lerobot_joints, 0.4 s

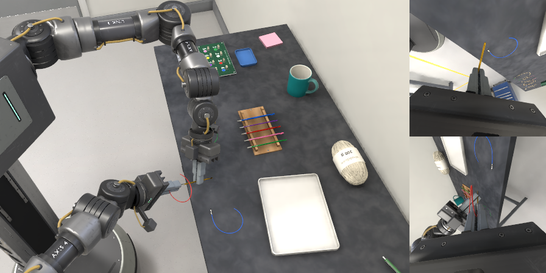R joints 81 8 -100 102 -25 -30 -163, 512 166 151, 35 74 -57, -40 -43 -81, 3. L joints 81 51 -92 102 -55 6 33, 544 240 102, 14 -49 -86, 93 -22 28, 2. Torso joints 798. Camera 857 -299 1081, -29 55 -78, 90 44 -3
{"right_j1.pos": 80.6, "right_j2.pos": 7.9, "right_j3.pos": -100.1, "right_j4.pos": 101.6, "right_j5.pos": -24.5, "right_j6.pos": -30.0, "right_j7.pos": -162.6, "right_grip.pos": 2, "left_j1.pos": 81.3, "left_j2.pos": 51.0, "left_j3.pos": -91.7, "left_j4.pos": 101.5, "left_j5.pos": -54.7, "left_j6.pos": 5.6, "left_j7.pos": 32.8, "left_grip.pos": 2, "t1.pos": 797.7}

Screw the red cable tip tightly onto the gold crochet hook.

{"right_j1.pos": 79.8, "right_j2.pos": 8.2, "right_j3.pos": -99.1, "right_j4.pos": 101.4, "right_j5.pos": -25.0, "right_j6.pos": -29.8, "right_j7.pos": -159.6, "right_grip.pos": 0, "left_j1.pos": 81.3, "left_j2.pos": 51.0, "left_j3.pos": -91.6, "left_j4.pos": 101.5, "left_j5.pos": -54.7, "left_j6.pos": 5.6, "left_j7.pos": 32.8, "left_grip.pos": 0, "t1.pos": 797.6}
